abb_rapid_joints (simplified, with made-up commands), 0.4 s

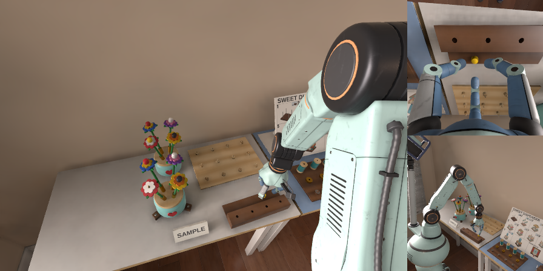R joints 22 25 128 9 21 -93, 333 -145 862, 0 1 -100, 47 88 0, 40, tips 0 -28 146, 24 14 146, -24 14 147. Torso joints 281. Base. Head -16 46. Camera 50 188 1533, 67 -19 -72, -28 -96 0
MoveAbsJ [22.4,24.9,127.8,8.9,20.7,-92.8], v10, fine, tool0;
g_MoveTo 40.0;
Set_thumb [0.0,-28.1,146.5];
Set_index [24.1,14.1,146.4];
Set_middle [-24.3,13.9,146.5];
Set_torso [280.6];
Set_base [0.0,0.0,0.0];
Set_head [-16.2,45.8];

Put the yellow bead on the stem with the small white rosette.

MoveAbsJ [22.4,25.6,127.9,8.9,19.7,-92.8], v20, fine, tool0;
g_MoveTo 31.8;
Set_thumb [0.0,-23.1,146.5];
Set_index [20.1,12.1,146.4];
Set_middle [-20.3,11.9,146.5];
Set_base [0.1,0.0,0.0];
Set_head [-16.1,45.7];
